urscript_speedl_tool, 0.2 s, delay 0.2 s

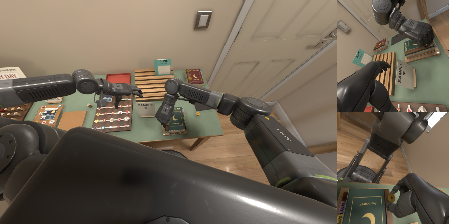R -6 587 240, 0 100 0, -45 0 -89, 9, tips 15 31 124, 15 64 125, 7 44 63, -10 43 55, -22 42 51. L -206 507 329, 0 100 0, -87 0 -50, 96, tips 15 23 117, 21 -117 118, 4 -118 119, -13 -118 115, -28 -115 94. Base. Head 17 62. Camera 669, 0 88 47, 100 0 0

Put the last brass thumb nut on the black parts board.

speedl(in_tool([0.059, -0.127, -0.027, 0.04, -0.01, 1.41]), a=5) # right
rq_move(255) # right
set_thumb([0.000, 0.000, 0.000]) # right
set_index([0.000, 0.000, 0.000]) # right
set_middle([0.000, 0.000, 0.000]) # right
set_ring([0.000, 0.000, 0.000]) # right
set_little([0.000, 0.000, 0.000]) # right
speedl(in_tool([0.000, 0.000, 0.000, 0.00, 0.00, 0.00]), a=5) # left
rq_move(0) # left
set_thumb([0.000, 0.000, 0.000]) # left
set_index([0.000, 0.000, 0.000]) # left
set_middle([0.000, 0.000, 0.000]) # left
set_ring([0.000, 0.000, 0.000]) # left
set_little([0.000, 0.000, 0.000]) # left
set_base([0.000, 0.000, 0.00])
set_head([0.00, 0.00])
